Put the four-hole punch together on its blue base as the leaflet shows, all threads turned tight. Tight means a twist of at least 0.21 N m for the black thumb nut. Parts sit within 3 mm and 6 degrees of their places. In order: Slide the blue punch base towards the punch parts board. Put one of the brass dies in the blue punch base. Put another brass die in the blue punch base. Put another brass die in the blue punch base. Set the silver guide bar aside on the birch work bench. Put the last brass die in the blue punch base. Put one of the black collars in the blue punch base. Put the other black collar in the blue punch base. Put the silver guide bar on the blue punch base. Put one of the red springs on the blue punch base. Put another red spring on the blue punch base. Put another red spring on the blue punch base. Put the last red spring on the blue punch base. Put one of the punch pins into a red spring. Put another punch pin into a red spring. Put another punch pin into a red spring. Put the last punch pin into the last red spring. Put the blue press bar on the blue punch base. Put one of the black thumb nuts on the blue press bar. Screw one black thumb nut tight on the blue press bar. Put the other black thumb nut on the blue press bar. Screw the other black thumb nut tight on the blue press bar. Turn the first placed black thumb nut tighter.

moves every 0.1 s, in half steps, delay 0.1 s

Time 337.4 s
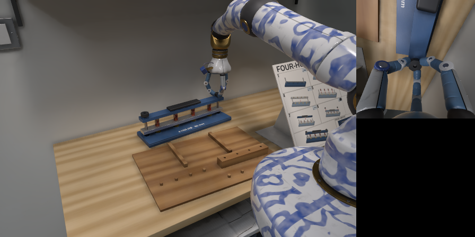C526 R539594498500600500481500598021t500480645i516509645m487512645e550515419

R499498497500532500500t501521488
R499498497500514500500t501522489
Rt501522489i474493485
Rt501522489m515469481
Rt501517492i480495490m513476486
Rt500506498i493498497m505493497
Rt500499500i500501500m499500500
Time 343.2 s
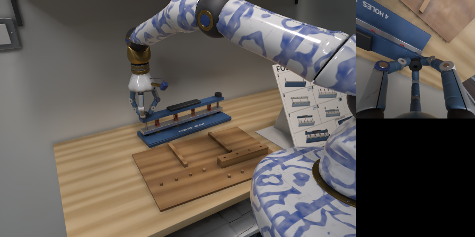C526 R468594455500600500412500452023t500480646i517509645m484509645e521511397

R500496500498574499500t500520489i477487485m522487485
R501496498500592500500t500519490
R501496498500594500500t500520489i475486484m522486485
R501496498499594502500t500518491i477488486m520487487
R501496498499594502500t500520489i475487484m522485485
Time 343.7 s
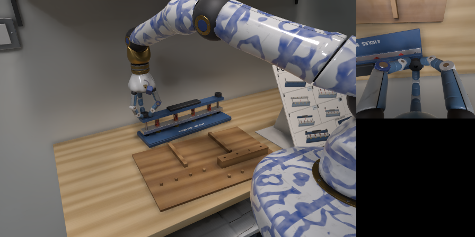C526 R468594455500600500402500522022t500480645i518509645m485510645e520512396

R499496497500594500500t500521489i474487483m523485484
R499496497500594500500m522485484
R499496497499594502500
R498496499499588502500e489506489
R498496499500554500500
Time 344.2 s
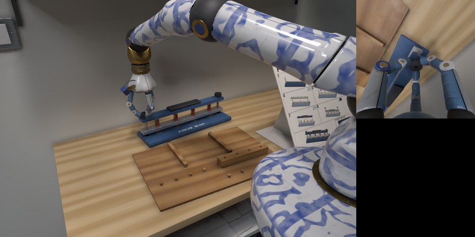C526 R468594455500600500454500589022t500480645i518509645m485510644e518512394

R498496499500520500500
Ri473488483m521483485
hold
R498496499500504500500
R498496499500526500500i472489483m520482485
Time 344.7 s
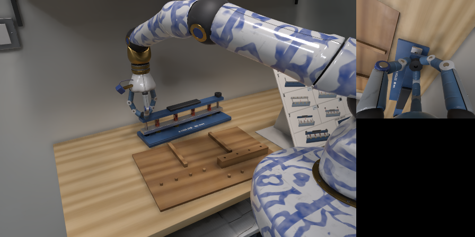C526 R468594455500600500470500595023t500480645i518508645m486511644e517513393

R498496499500552500500
R500496500500564500500i472491483m520480484
R503496499500562500500
R503496499502540501500i472495484m519476483
Ri471496484m518475483
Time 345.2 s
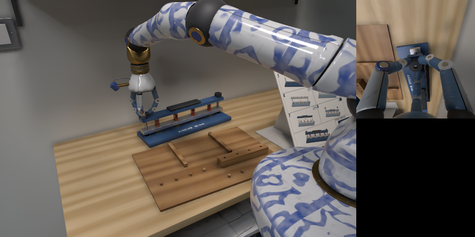C526 R468594455500600500516500599022t500482645i518504644m487514645e516514392

R502496501500504500500
Ri470497483m517474483
hold
R503496499500504500500t501520489i470498483m517473483
R503496499500528500500
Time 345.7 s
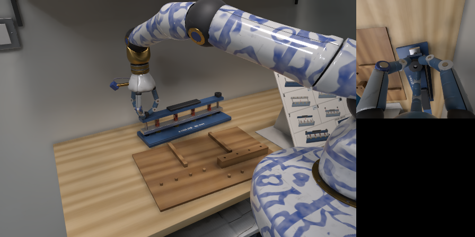C526 R468594455500600500519500598022t500481645i518505645m486513645e516514392

R503496499500554500500
R503496499500566500500t501520489i470499483m517472482
R503496499500564500500
R503496499500540500500
Rt501520489i470500484m517472482
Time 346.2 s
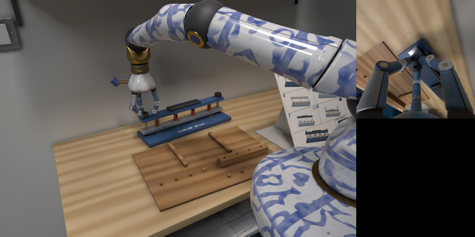C526 R468594455500600500561500579021t500481645i517506645m485512645e515515391

hold
hold
R503496497500542500500t501520489i470500483m518472481
R503496497500576500500
R503496497500558500500t501520489i469501483
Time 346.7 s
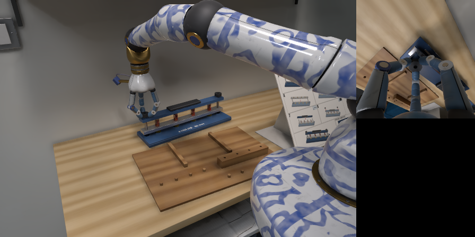C526 R468594455500600500577500564022t500481645i517506645m483510645e515515391

hold
R503496497500506500500
hold
R503496497500506500500
R503496497500526500500
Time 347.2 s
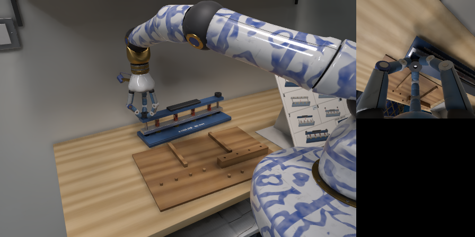C526 R468594456500600500586500550022t500481645i517507645m483509645e514516391

R503496497500544500500e494502489
R501496496500536500500t501519489i469502483
R501496496
hold
Rt501519490i467504483
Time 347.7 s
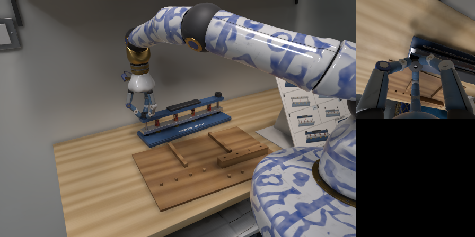C526 R468594455500600500595500531022t500482645i518506645m483510645e514517390

Rt501514493i474501488m518481486
Rt500505498i492499497m506493497
Rt500499500i501500500m499500500
Rt500499500i500501500
Rt500499500i500502500m497500500
Rt500498500i500503500m497500500
Rt500495500i503505500m495502500
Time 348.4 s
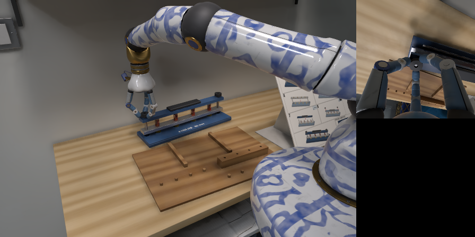C526 R468594455500600500595500530027t500479645i522505646m481511645e513516389

Rt500493500i504507500m495502500
Rt500494501i504508501m496502501
Ri502505501m497502501
R502498501
R502490501
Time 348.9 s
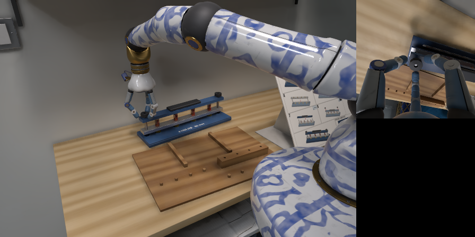C526 R468594455500600500595500530041t500472646i525514646m476514646e513516389

R500478500t500499500
R501468496500492500500
R506462491500482500500
R512460475500462500500
R520464459500442500500
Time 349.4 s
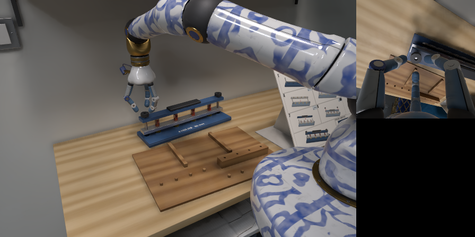C526 R469587454500600500592500539042t500471646i525514646m475514646e514512388

R527468448500430500500
R529470443501426498500
R530472441501424498500
R530476439501422498500
R533480438499422497500e529440458
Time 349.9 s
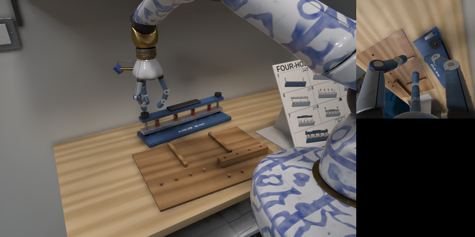C526 R477579439499600501548500588042t500471646i525514646m475514646e518492375

R531480437499424497500
R530484441499428497500
R529488443501432498500
R526494450501442498500
R520500459499452497500
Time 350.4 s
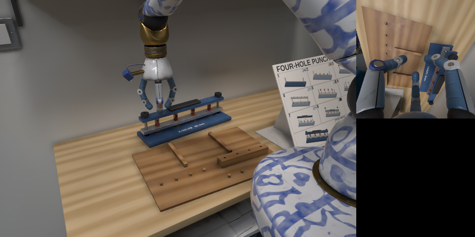C526 R485575423499600501482499598042t500471646i525514646m475514646e528476366

R515506472499462497500
R509510482498472499500
R506508491498486499500
R501502498
hold
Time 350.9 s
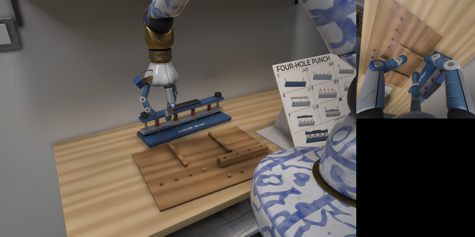C526 R488576417500600500457500590042t500471646i525514646m475514646e533472364

hold
hold
hold
hold
hold
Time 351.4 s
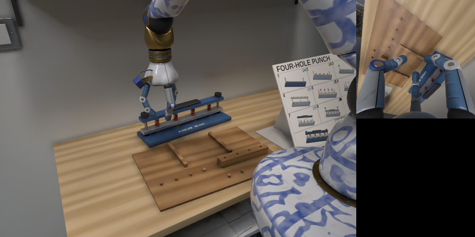C526 R488576417500600500457500590042t500471646i525514646m475514646e533472364

hold
hold
hold
hold
hold
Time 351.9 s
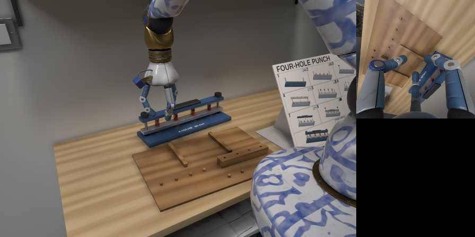C526 R488576417500600500457500590042t500471646i525514646m475514646e533472364

done
